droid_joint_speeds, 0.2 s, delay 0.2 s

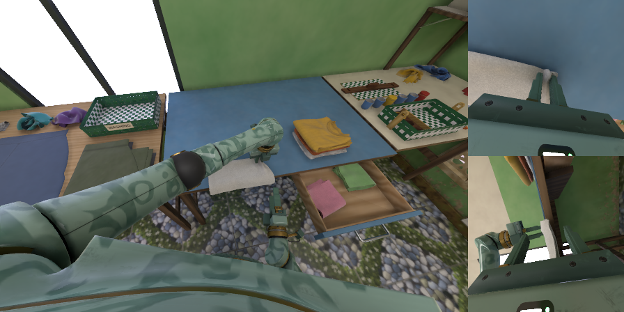R joints -13 9 -32 88 -117 -43 52, 390 -109 778, 100 9 -1, -1 0 -100, 70. L joints 58 -12 -59 46 61 -99 -81, 536 -41 799, 13 4 -99, 33 -94 1, 15. Torso joints 345. Base. Head 9 54. Camera 135 10 1371, 58 9 -81, 15 -99 0

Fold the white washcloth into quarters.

[0.00, 0.00, 0.00, 0.00, 0.00, 0.00, 0.00, 0.37, -0.02, 0.03, 0.03, 0.04, 0.03, -0.05, 0.04, 0.94, 0.000, 0.000, 0.000, 0.00, 0.00, 0.00]
